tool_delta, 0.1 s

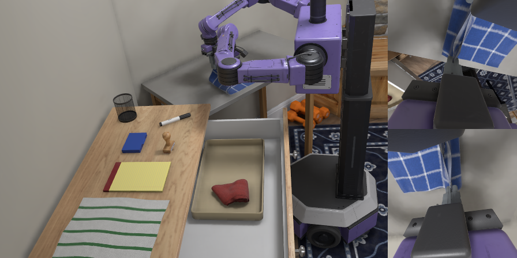R -26 927 1849, 3 100 -5, -82 0 -57, 3. L 42 928 1746, -4 100 4, 78 1 63, 3. Base. Camera 1093, -8 57 82, 99 14 0

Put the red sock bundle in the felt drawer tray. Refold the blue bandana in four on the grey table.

R500447518500500500503 L494550516500500500497 B500500500
